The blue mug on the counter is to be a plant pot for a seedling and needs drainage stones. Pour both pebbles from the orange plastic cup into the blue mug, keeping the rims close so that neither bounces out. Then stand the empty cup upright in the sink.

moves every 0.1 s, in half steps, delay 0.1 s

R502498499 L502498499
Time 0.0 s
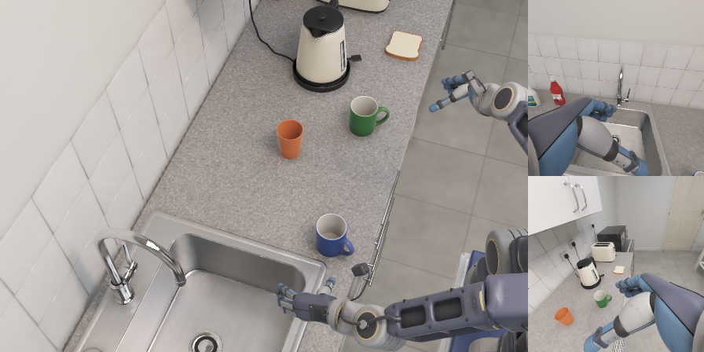C554 R583773493425562525545518588081t513490603i518589604m503590605r489590602e618728377 L507798394494563577599493513081t513510603i518411604m503411605r489410602e600720348

R497504503
R488516508
R472534519501500497500
R455550531503502495500
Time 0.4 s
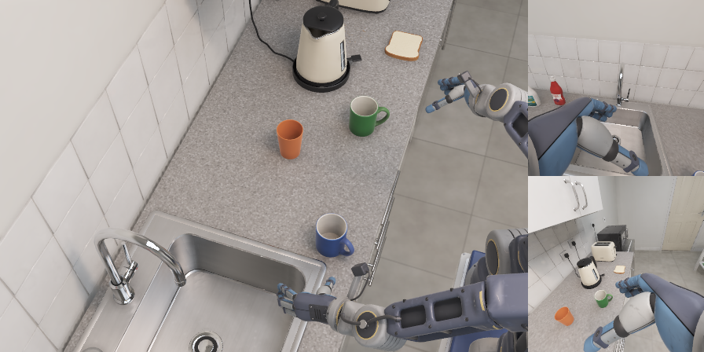C554 R581775494426562525545518588081t513490603i518589604m503590605r489590602e618727379 L507798394494563577599493513081t513510603i518411604m503411605r489410602e600720348

R444564536503502495500
R443570539503500495500
R441572540505498496500
R441572540
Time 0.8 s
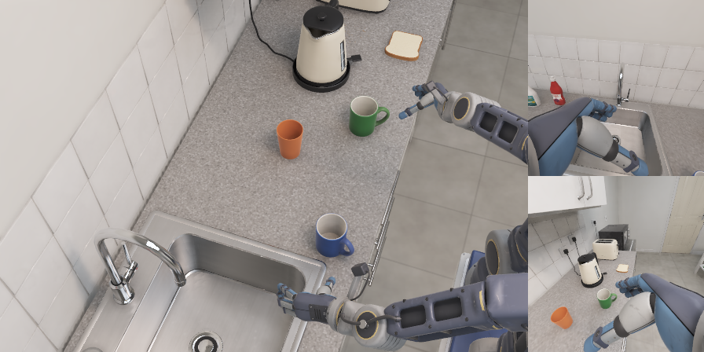C554 R569790503429565527546514588081t513490603i518589604m503590605r489590602e617722395 L507798394494563577599493513081t513510603i518411604m503411605r489410602e600720348

R443574539504500499500
R446574540506498498500
R446574540506498498500
R446574540506498500500
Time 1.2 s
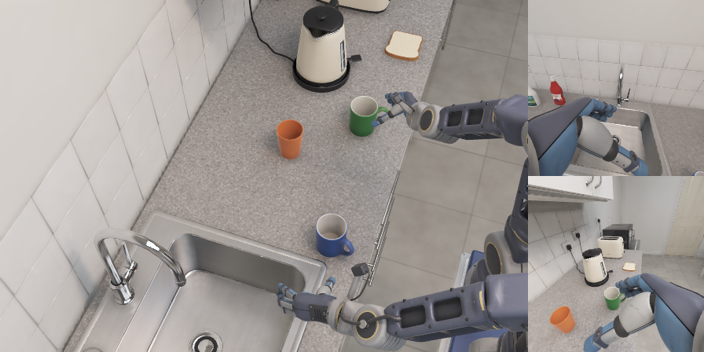C554 R556807512429565528545511589081t513490603i518589604m503590605r489590602e614721422 L507798394494563577599493513081t513510603i518411604m503411605r489410602e600720348

R447576538506496500500e471538629
R447576538506496500500
R449576537507498502500
R446578536507498502500
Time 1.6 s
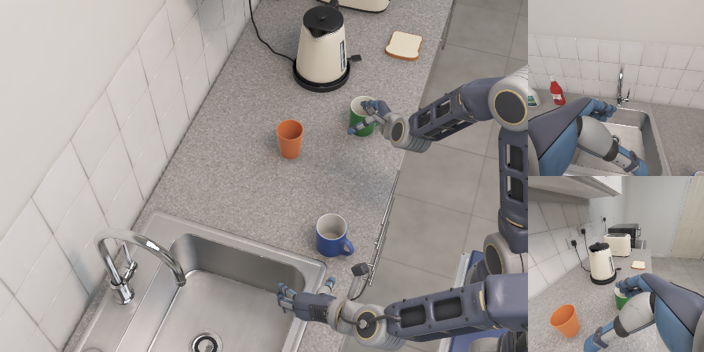C554 R544824521429564529543506590081t513490603i518589604m503590605r489590602e607728450 L507798394494563577599493513081t513510603i518411604m503411605r489410602e600720348

R447578538507498502500
R447576538507496502500
R449570533507496502500
R457562528505498503500
